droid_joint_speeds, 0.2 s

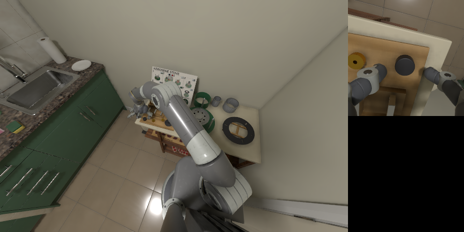R joints -47 66 10 67 -24 53 -52, 475 555 851, -1 4 -100, -9 100 4, 57, tips 0 -42 176, 30 125 157, 0 39 178, -30 125 157. Torso joints 855. Base. Camera 8 173 1710, 53 12 -84, 23 -97 0

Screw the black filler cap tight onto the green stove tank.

[-0.01, 0.10, 0.00, -0.04, 0.01, -0.07, 0.03, 0.68, 0.000, 0.017, 0.000, 0.000, 0.000, 0.000, 0.000, -0.018, 0.000, 0.000, 0.000, 0.000, 0.000, 0.000, 0.000, 0.00]
